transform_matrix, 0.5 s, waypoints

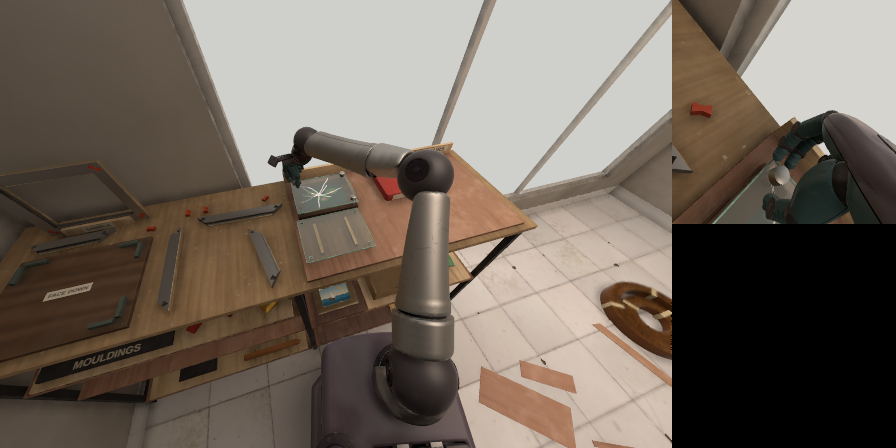R 684 274 68, -1 -1 -100, 84 55 -2, 33, tips 15 22 124, 24 71 125, 6 70 125, -10 40 63, -22 39 58. Base. Camera 20 150 613, 64 -3 -77, -5 -100 0
matrix: -0.546 0.837 -0.012 0.684 0.838 0.546 -0.014 0.274 -0.005 -0.018 -1.000 0.068; gripper: 0.033; thumb: 0.015 0.022 0.124; index: 0.024 0.071 0.125; middle: 0.006 0.070 0.125; ring: -0.010 0.040 0.063; little: -0.022 0.039 0.058
base: 0.000 0.000 0.000

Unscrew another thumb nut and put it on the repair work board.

matrix: 0.591 0.807 0.001 0.685 0.807 -0.591 0.002 0.274 0.002 0.000 -1.000 0.071; middle: 0.006 0.070 0.126; ring: -0.010 0.040 0.066; little: -0.021 0.039 0.059
